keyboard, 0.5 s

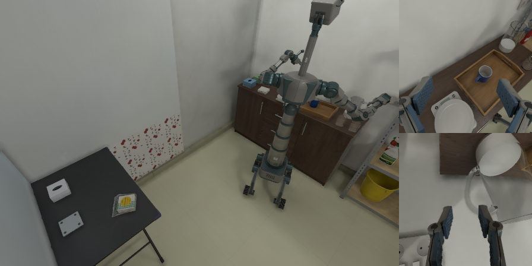R 1590 1112 1681, 26 75 61, -84 -14 53, 42. L 1033 877 2086, 82 57 6, 7 1 -100, 96. Base. Camera 1310, -1 64 77, 100 2 0

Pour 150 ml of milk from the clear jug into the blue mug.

R> d13 f49 w44 e1
